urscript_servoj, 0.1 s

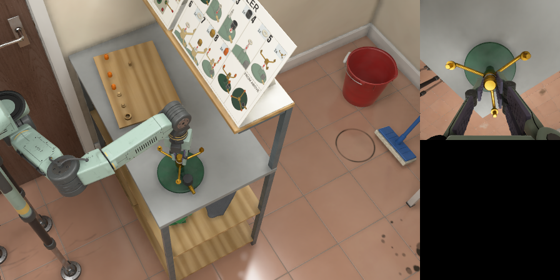R joints 89 108 -85 86 -73 96 -45, 626 -380 115, 0 0 -100, 69 -72 0, 24. Torso joints 584. Base. Camera 175 -1109 1601, 33 41 -85, 80 -60 2
servoj([1.5463, 1.8808, -1.4887, 1.5035, -1.2679, 1.6713, -0.7808])
rq_move(204)
set_torso([0.584])
set_base([0.000, 0.000, 0.0000])

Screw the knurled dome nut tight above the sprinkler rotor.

servoj([1.5511, 1.9181, -1.5265, 1.5073, -1.2316, 1.6289, -0.2855])
rq_move(229)
set_base([0.000, 0.000, 0.0001])
